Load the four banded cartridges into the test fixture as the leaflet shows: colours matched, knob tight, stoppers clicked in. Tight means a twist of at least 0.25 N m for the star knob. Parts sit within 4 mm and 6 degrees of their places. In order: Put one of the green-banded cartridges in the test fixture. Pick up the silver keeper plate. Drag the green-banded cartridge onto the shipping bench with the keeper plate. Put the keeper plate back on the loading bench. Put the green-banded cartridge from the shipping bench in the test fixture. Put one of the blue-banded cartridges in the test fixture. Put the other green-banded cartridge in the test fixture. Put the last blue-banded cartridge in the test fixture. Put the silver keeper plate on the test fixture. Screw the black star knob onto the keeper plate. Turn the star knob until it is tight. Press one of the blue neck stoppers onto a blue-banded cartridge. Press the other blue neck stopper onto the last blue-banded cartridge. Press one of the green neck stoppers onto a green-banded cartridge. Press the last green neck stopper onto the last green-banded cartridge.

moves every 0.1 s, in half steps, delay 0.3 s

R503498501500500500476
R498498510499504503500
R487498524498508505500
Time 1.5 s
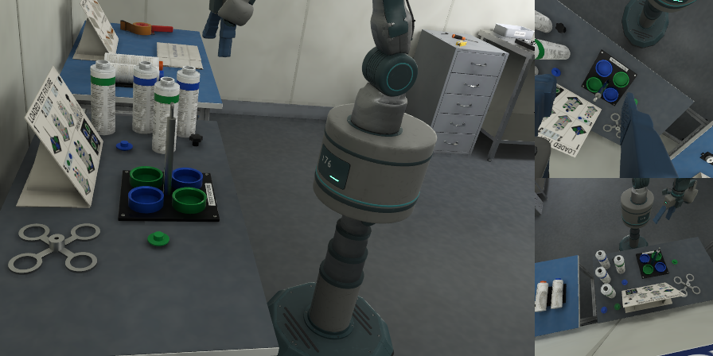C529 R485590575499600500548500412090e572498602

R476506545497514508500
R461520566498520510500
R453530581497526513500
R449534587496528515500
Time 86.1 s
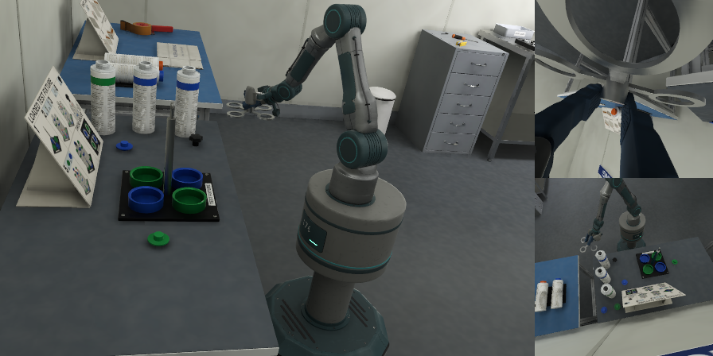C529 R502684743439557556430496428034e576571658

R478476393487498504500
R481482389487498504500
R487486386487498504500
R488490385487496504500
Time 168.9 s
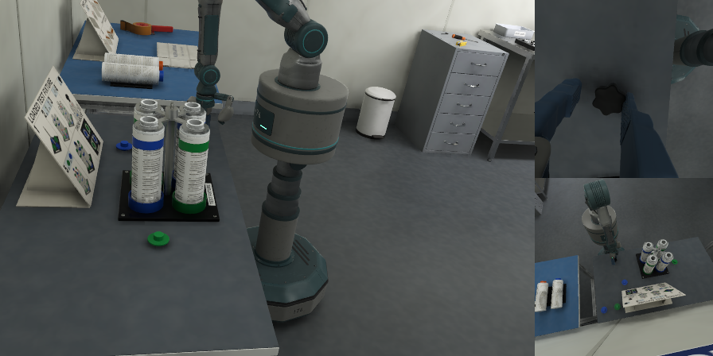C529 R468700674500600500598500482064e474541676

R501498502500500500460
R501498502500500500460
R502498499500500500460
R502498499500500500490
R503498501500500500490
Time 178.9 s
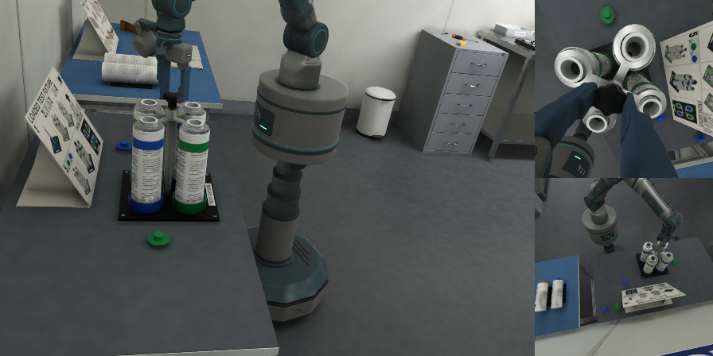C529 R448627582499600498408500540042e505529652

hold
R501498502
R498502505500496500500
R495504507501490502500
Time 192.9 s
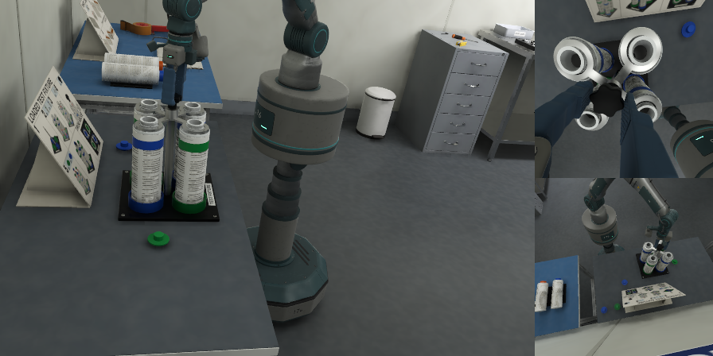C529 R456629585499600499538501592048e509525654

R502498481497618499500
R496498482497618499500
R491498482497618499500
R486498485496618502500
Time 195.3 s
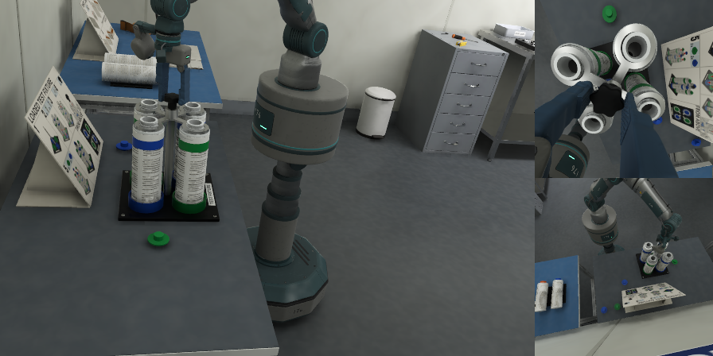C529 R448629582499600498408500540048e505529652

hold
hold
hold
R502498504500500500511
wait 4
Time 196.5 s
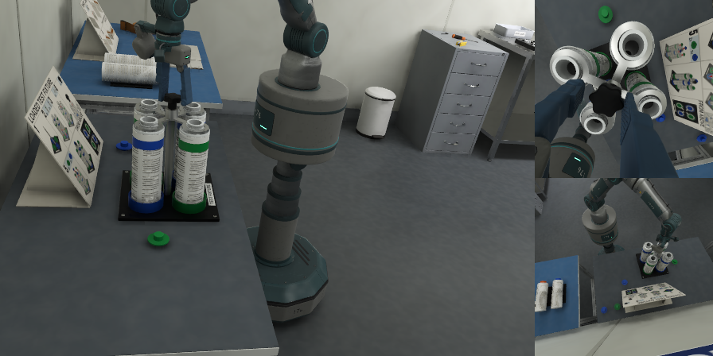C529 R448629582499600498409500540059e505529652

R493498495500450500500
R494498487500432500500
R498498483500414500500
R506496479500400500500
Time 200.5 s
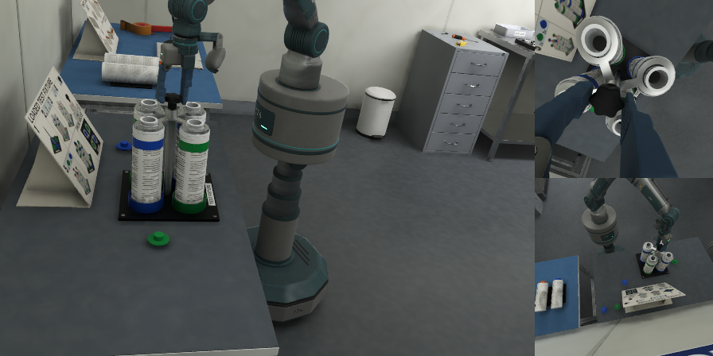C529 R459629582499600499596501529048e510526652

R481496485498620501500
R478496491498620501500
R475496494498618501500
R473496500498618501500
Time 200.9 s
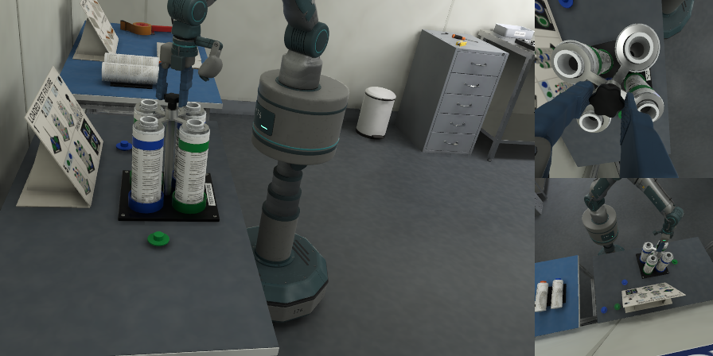C529 R459629577499600500587501451048e509529649

R471496505496620502500
R472496511496620502500
R475496517496618502500
R477496522496618502500
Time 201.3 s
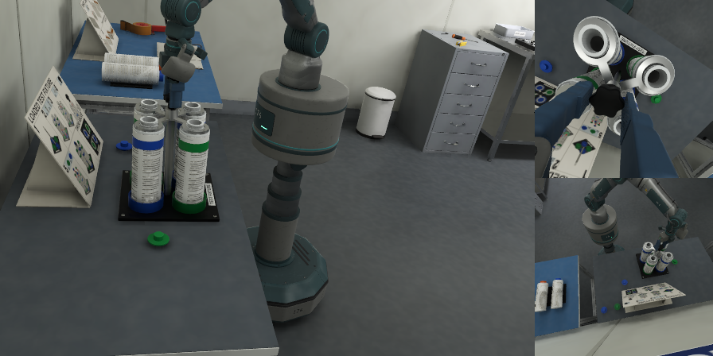C529 R455629574499600500518500402048e507532647

R482496527496618502500
R485496529496618502500
R491496531499616503500
R497496530499604503500
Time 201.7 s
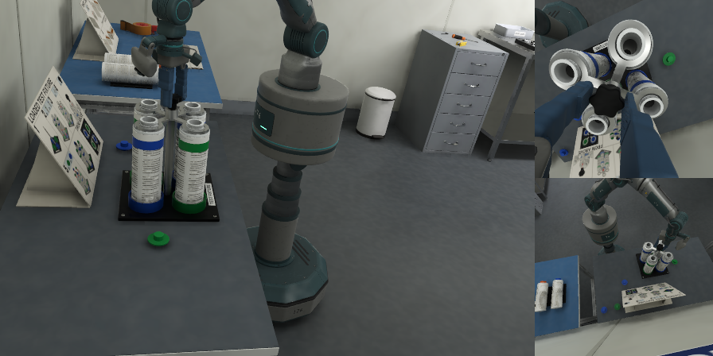C529 R450629575500600499436499423048e505532648

R501496529501588502500
R505496524501568502500
R505496520503550501500
R506496517503536501500
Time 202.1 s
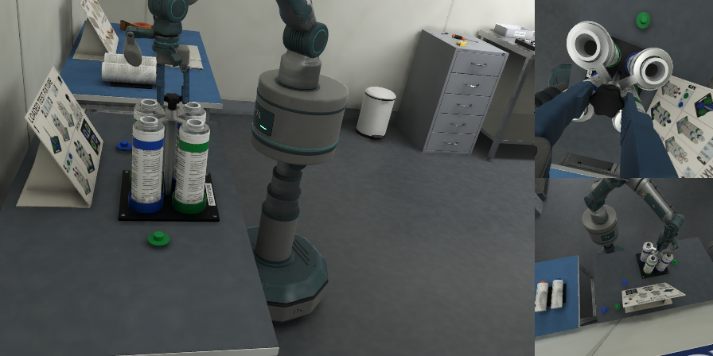C529 R447629579500600498400500493048e504530651

R507496514503526501500
R505496511503514501500
hold
hold
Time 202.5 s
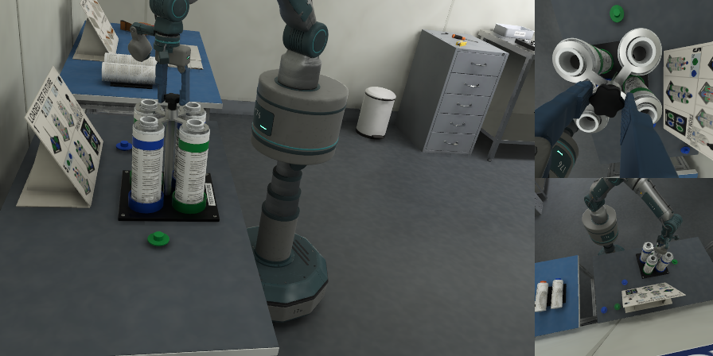C529 R448629581499600498404500528048e505529652

R502496504500500500500
hold
hold
hold
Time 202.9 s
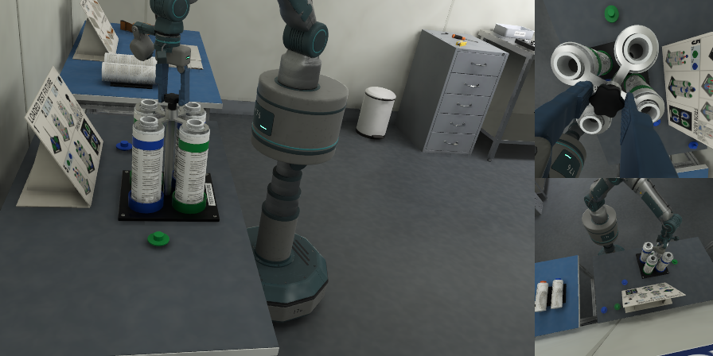C529 R448629581499600498405500531048e505529651

R501498502
hold
hold
hold
R501498502500500500511
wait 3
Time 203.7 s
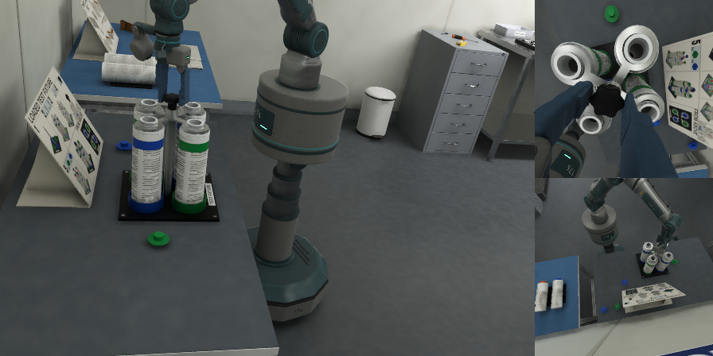C529 R448629581499600498405500531048e504530651

R502496504
R503496505
R502494508501496502500
R499494507503488501500
R495496503501478502500
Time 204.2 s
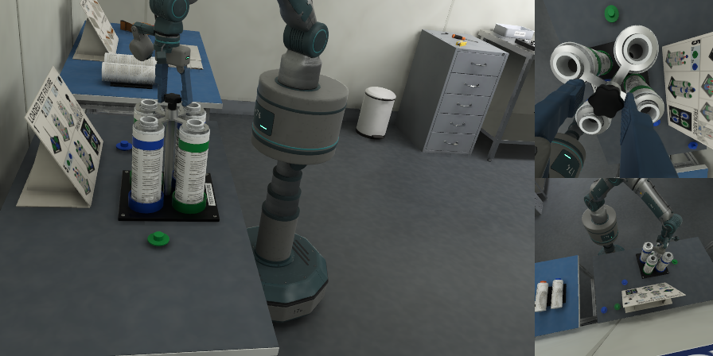C529 R447629581499600498405500531059e504530651

R492498497500464500500
R495498494500450500500
R499498489500436500500
R504496485500424500500
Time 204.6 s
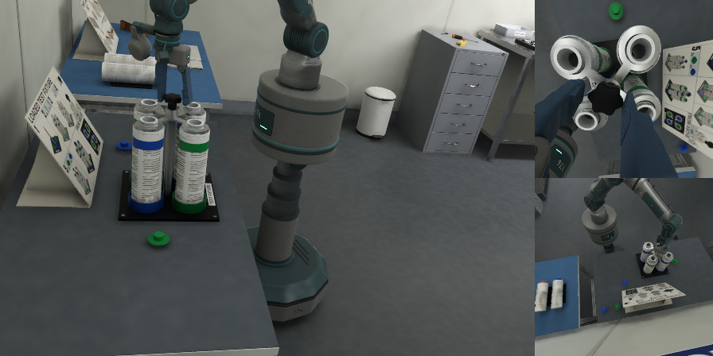C529 R446629581498600499401499515059e504531651

R506496486500424500500
R507498488500432500500
R509496491498446501500
R511496499498460501500
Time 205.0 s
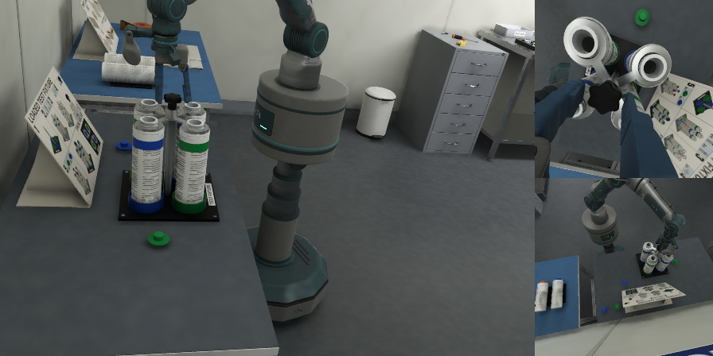C529 R447629578499600499407499463059e503533649

R511496504500474500500
R507496505500486500460
R508496507500494500460
R508496507500498500460
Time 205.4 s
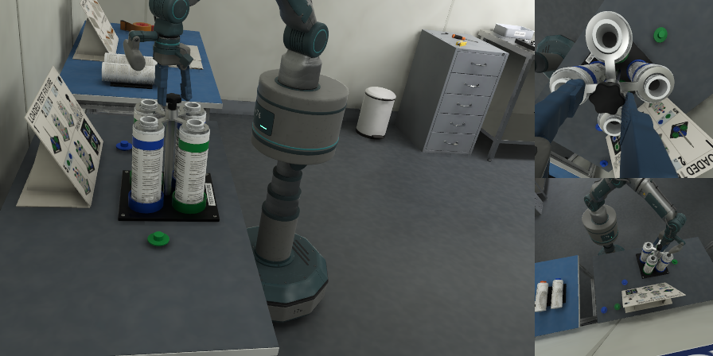C529 R448629577499600499423498436059e504533648

hold
R506496508500500500460
R506496508500500500490
R506496508500502500490
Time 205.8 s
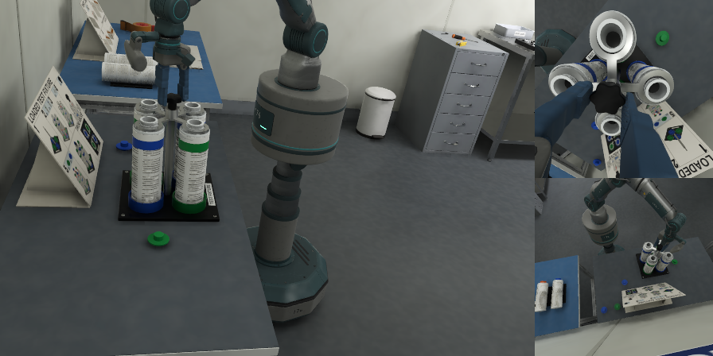C529 R448629576498600498425498433048e505532648

R506496508500502500490
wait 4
R504496509500518500500
R503496512500534500500
R502496513499540498500
R503496512499540498500
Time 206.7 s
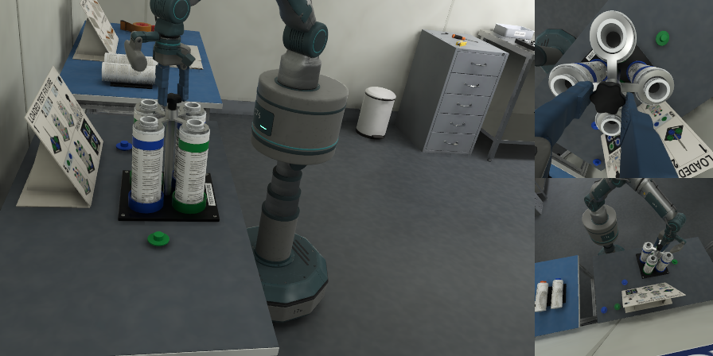C529 R448629576498600499425498434048e505532649

R503496512500536500500
R504496509500528500500
R505496506500516500500
hold
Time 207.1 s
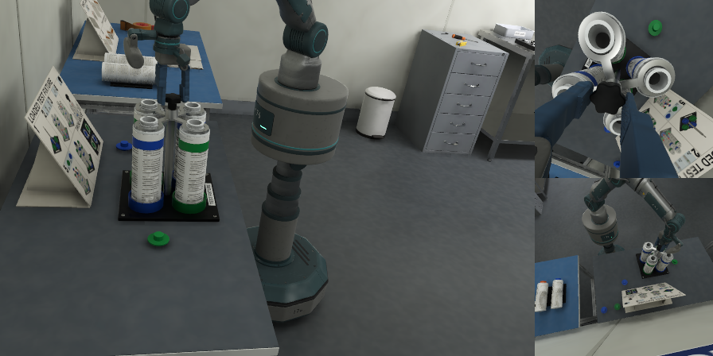C529 R448629578498600499410498458048e505531649

hold
R505496506500514500500
R504496509499524498500
R504496509499528498500
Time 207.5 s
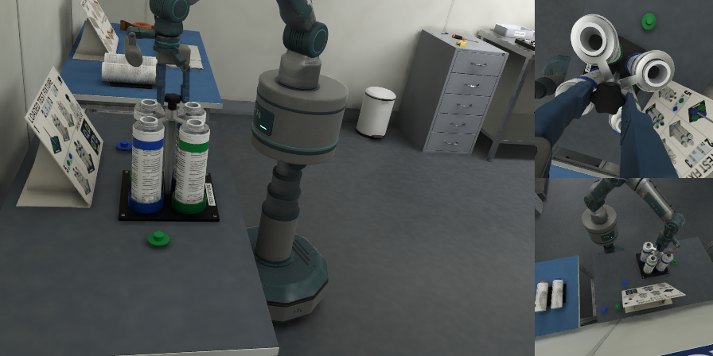C529 R447629579498600499406498465048e505531649

R504496509499530498500
R504496509499528498500
R505496506499526498500
R505496506500518500500
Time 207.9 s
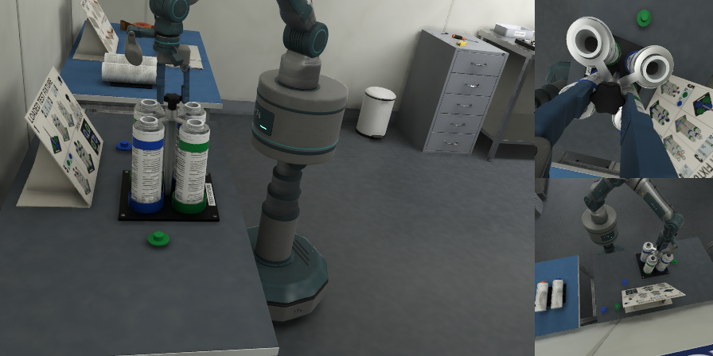C529 R447629579498600499402498479048e505531650

R504496505500510500500
hold
hold
R502496504500500500500
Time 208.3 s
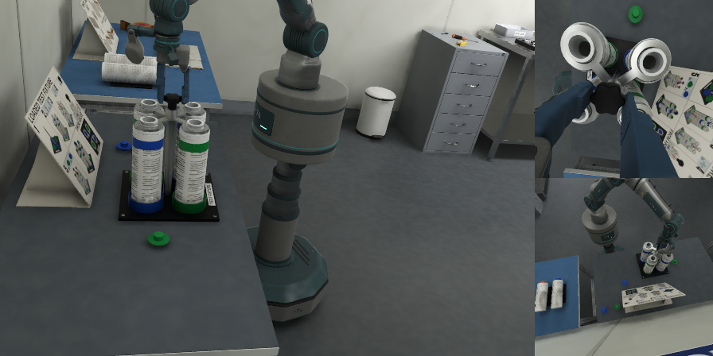C529 R447629580498600499400498492048e505531650

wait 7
R502498504500500500512
hold
hold
hold
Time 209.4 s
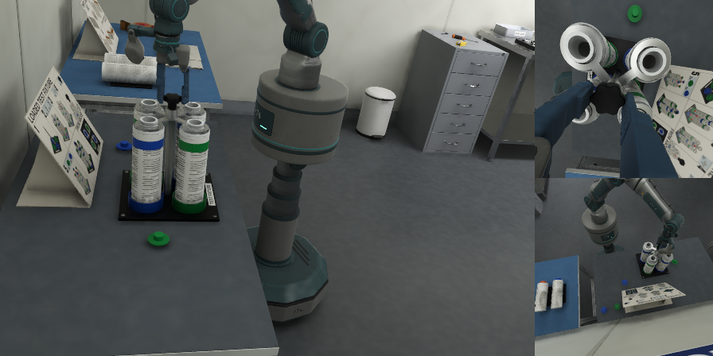C529 R447629580499600499400499492048e504531650

R502498504
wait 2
R499480503500504500500
R495462504498504501486
R491448509498498501500
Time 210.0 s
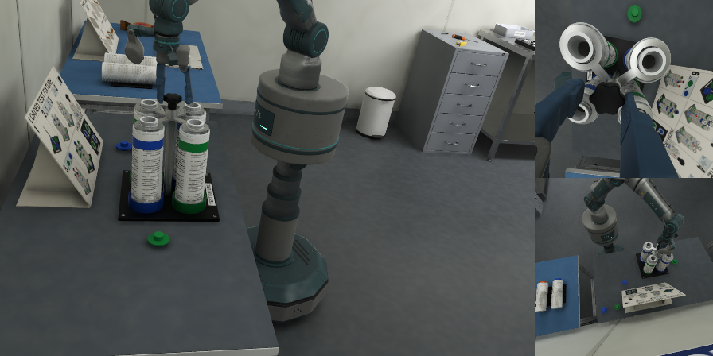C529 R447629580498600499400498492060e504531650

R486450518497492499500
R469472537496482500500
R451496560493474504500
R439516575492470506500
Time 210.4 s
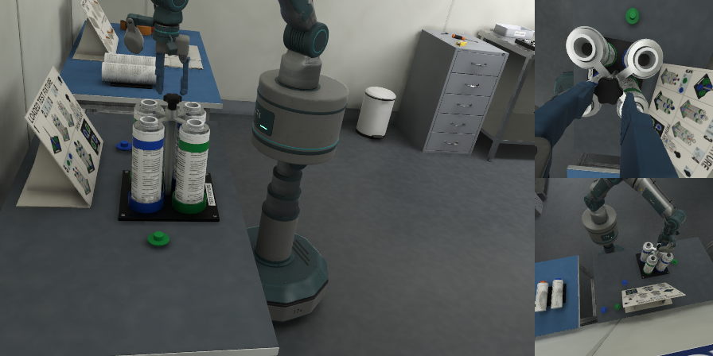C529 R446621581498600498400498491046e505528653

R434526579492468506500
R434532579493466508500
R436536578494466510500
R436538578494466510500
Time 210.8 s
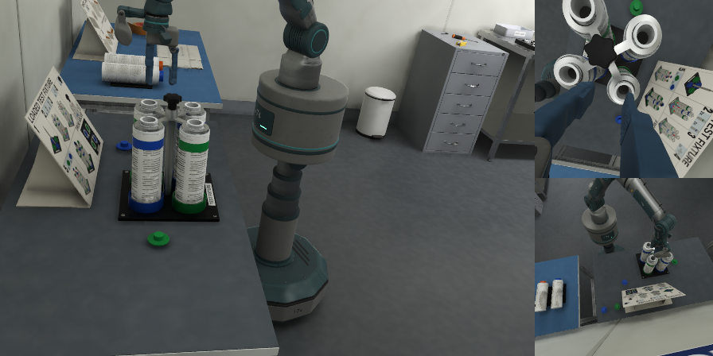C529 R433623595496600492405494470046e501525661

R436538578495466512500
R436540578495466513500
R435540576496466515500
R435542576498466514500
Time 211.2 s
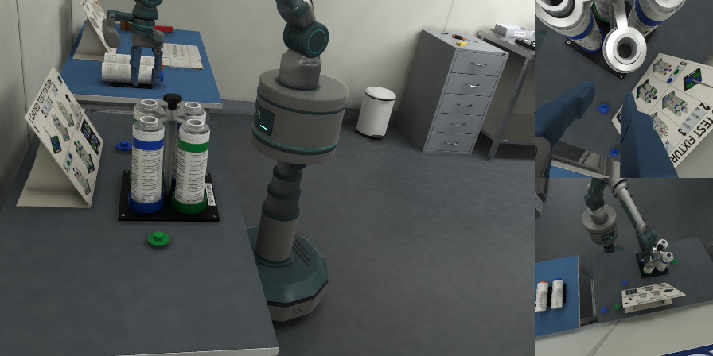C529 R419632612492599486416486447046e494525669

R437542576499466516500
R437544576499466516500
R439542575500466518500
R437542576503466519500
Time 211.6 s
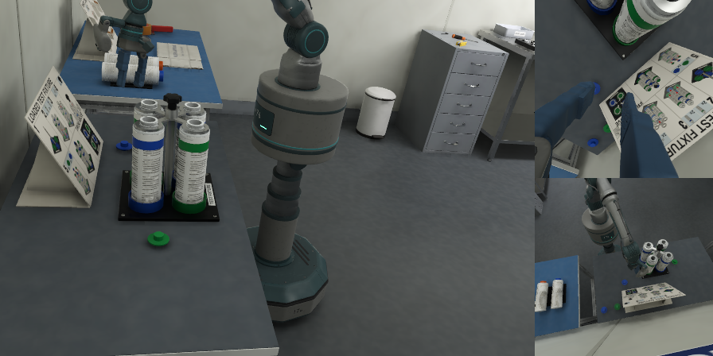C529 R405641628486597482434477428046e487528676

R437544576503466519500
R436544574503466521500
R438544573505466520500
R438546573508466521500
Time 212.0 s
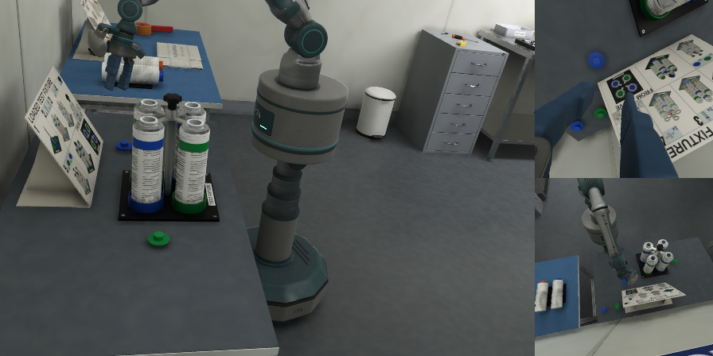C529 R391651644479595478458471414046e478534683

R437546571508466521500
R437546571509464522500
R437546571509464522500
R439548570511466523500
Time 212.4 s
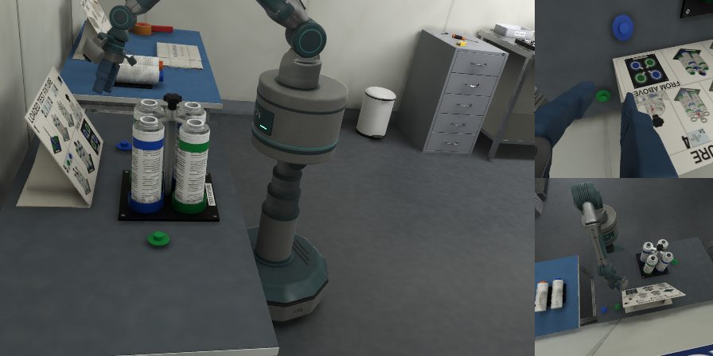C529 R377662660471593476486471405046e469543691

R438550568513466522500
R437552567514466524500
R438554564514466524500
R441554558515466522500
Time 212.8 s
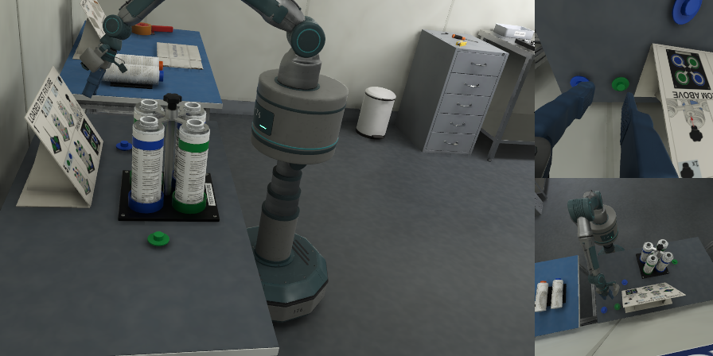C529 R363673676463590475515479403046e460555699

R448552548515468522500
R463544529512476516500
R477532511508484512500
R489514501504492507500
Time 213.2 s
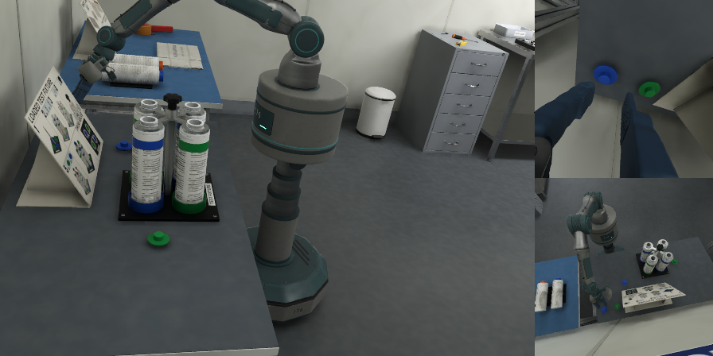C529 R349685689456586474541494409046e453571706

R500504500502498504500
hold
R504496498
hold
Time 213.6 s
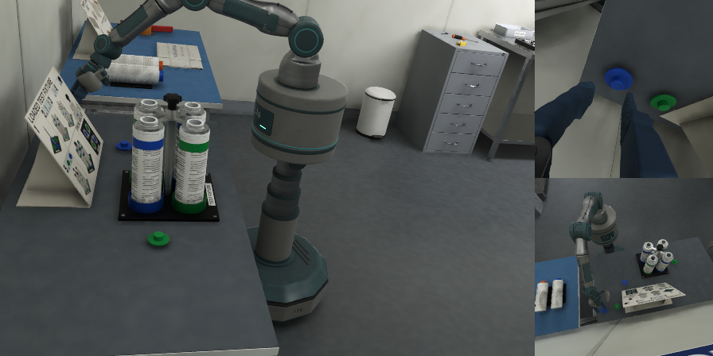C529 R346690691454585474548500412046e452577707

hold
hold
hold
R505496497
R506496495
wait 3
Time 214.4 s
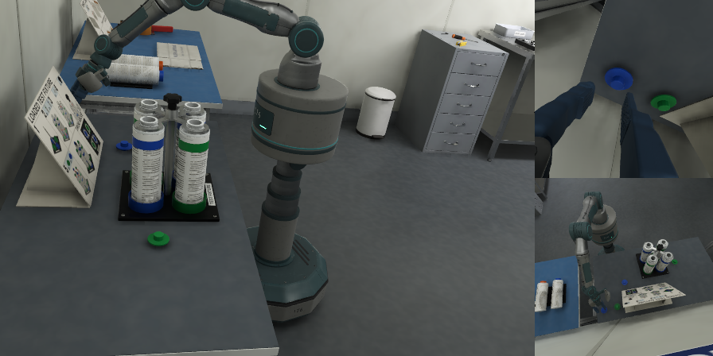C529 R346690690454585474548500412046e452577707

R499508498
R494518496
R488524495
R486522494
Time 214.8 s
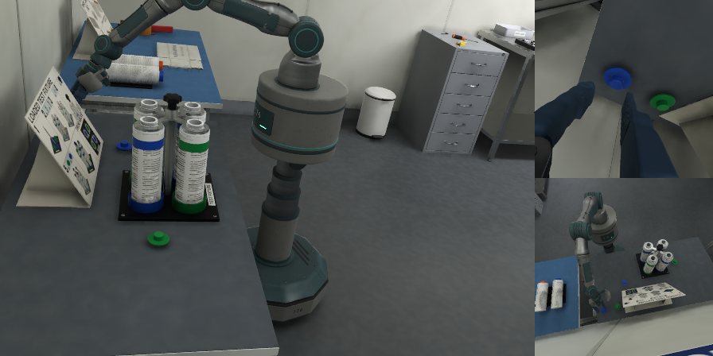C529 R346690690454585474548500412046e452578707

R488522495
R492516497
R495508498
R497504499
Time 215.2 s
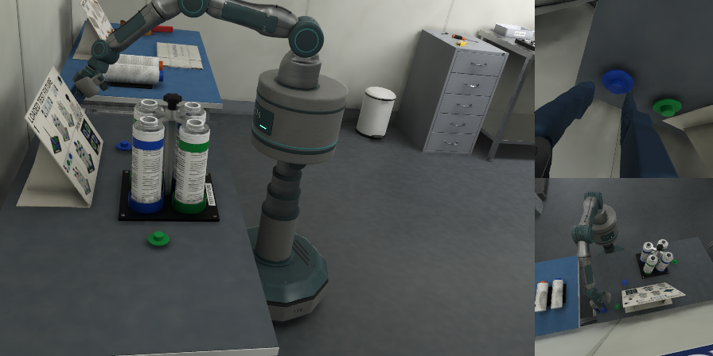C529 R343696689454585474548500412046e450586706

hold
hold
R504496500501500502460
R504496500501500502460
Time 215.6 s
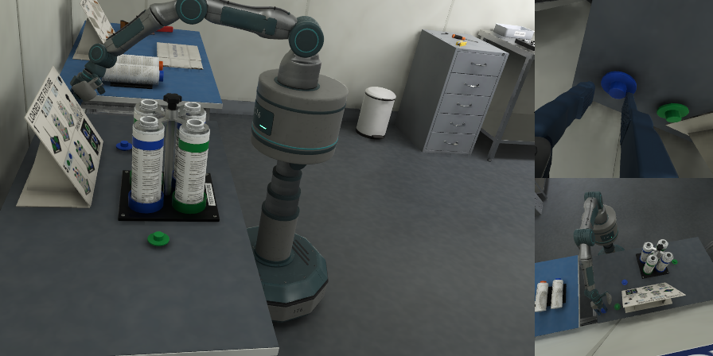C529 R341698689454585474548500412046e450589706

R504496498500500500460
hold
R503496501500500500473
hold
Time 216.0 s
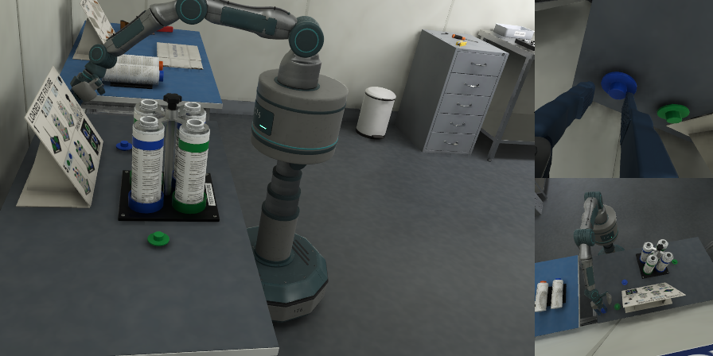C529 R341698689453585475548500412038e450589706

hold
R504496498
hold
hold
